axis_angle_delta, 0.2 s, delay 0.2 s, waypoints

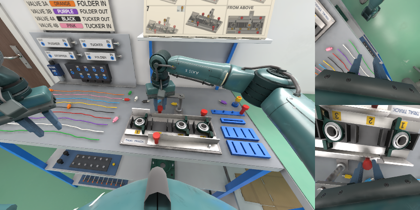R 490 -11 69, 0 0 -100, -25 97 0, 26. L 316 324 140, 0 -1 -100, -57 82 0, 34. Base. Head 0 41. Camera 113 0 412, 75 0 -66, 0 -100 0

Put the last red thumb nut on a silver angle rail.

right position: -0.1 -0.3 1.6; gripper: 3.3
left position: 0.0 -0.1 0.0
base: 0.0 0.0 0.0
head: -0.2 0.0
